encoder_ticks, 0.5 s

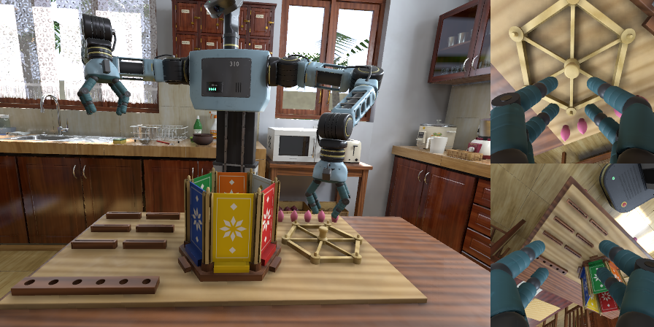R joints 83 69 -72 115 -86 92 81, 445 -256 343, 10 13 -99, -82 57 0, 60, tips 19 -38 131, 19 38 131, -19 38 131, -19 -38 131. L joints 65 73 -94 101 -103 65 -73, 414 374 104, 0 0 -100, -25 -97 0, 32, tips 19 24 131, 19 -24 131, -19 -24 131, -19 24 131. Torso joints 819. Base. Camera 1070 273 347, -96 -18 -20, -20 98 4
2989,2832,1229,3361,1067,3092,2970,60,19,-38,131,19,38,131,-19,38,131,-19,-38,131,2789,2883,981,3200,872,2782,1213,32,19,24,131,19,-24,131,-19,-24,131,-19,24,131,819,0,0,2048

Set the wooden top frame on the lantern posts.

2989,2832,1229,3360,1067,3092,2970,61,19,-39,131,19,39,131,-19,39,130,-19,-39,131,2772,2870,973,3181,863,2757,1206,32,19,24,131,19,-25,131,-19,-25,131,-19,24,131,819,0,0,2048
